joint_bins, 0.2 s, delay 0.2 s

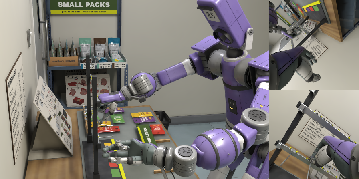R joints 86 19 -61 89 6 -86 67, 669 -72 219, 41 -11 -91, 87 -25 42, 0, tips 15 37 124, 16 58 125, 6 45 63, -10 43 55. L joints 90 39 -71 42 -4 43 -22, 766 267 252, 99 -11 11, 10 99 11, 40, tips 15 -19 125, 24 -74 125, 7 -74 125, -10 -40 66. Torso joints 470. Base. Camera 1111 1102 757, -43 -85 -31, -89 45 2

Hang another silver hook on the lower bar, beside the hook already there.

127 128 128 128 128 129 128 0 128 128 128 128 128 128 128 128 128 128 128 128 128 128 128 128 128 128 128 107 128 128 128 128 128 128 128 128 128 128 128 128 128 128 128 128
